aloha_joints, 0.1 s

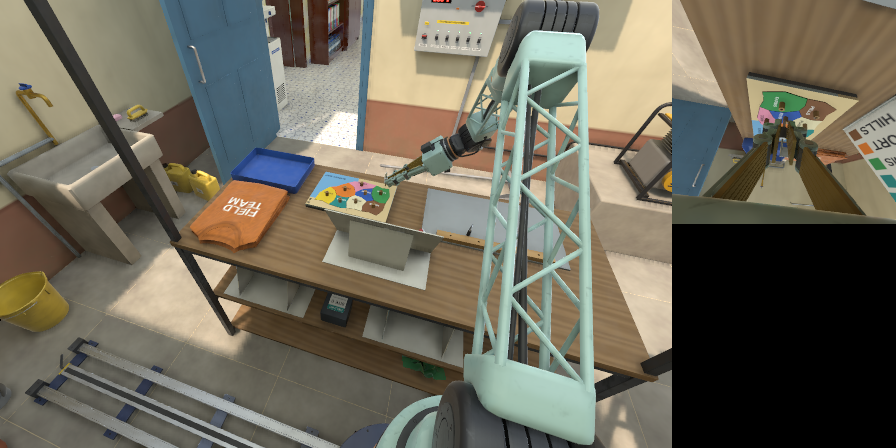R joints 35 62 81 58 60 -135, 905 -316 111, 38 63 -68, -85 52 1, 12. Torso joints 224. Base. Camera 57 186 826, 67 -21 -71, -30 -95 0
[0.617, 1.084, 1.405, 1.013, 1.046, -2.349, 0.07, 0.224, 0.000, 0.000, 0.000]

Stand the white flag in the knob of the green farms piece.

[0.613, 1.114, 1.397, 1.077, 1.045, -2.389, 0.00, 0.224, 0.000, 0.000, 0.000]
